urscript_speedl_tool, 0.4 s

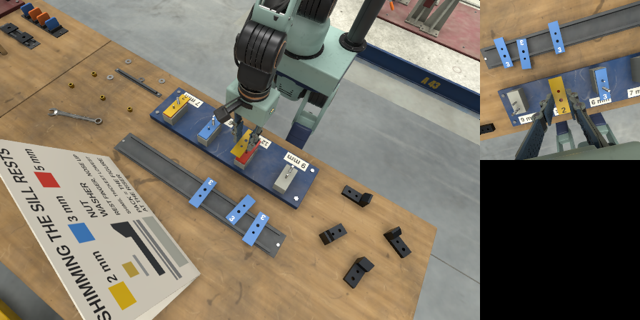R 56 566 359, 0 100 -1, -84 0 55, 29. Base. Camera 689, 7 88 47, 100 -8 0

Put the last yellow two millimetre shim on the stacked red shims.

speedl(in_tool([-0.035, -0.019, 0.022, -0.01, 0.00, 0.00]), a=5)
rq_move(210)
set_base([0.000, 0.000, 0.000])
